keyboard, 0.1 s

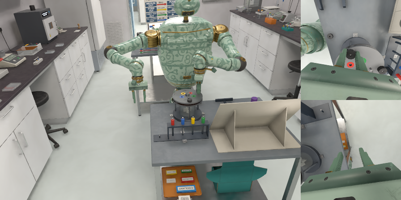R -110 675 1202, 1 98 -20, -100 0 -4, 50. L 259 662 1263, 1 100 0, -28 0 -96, 27. Base. Camera 821, -3 49 87, 100 7 0

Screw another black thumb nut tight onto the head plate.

L> z15
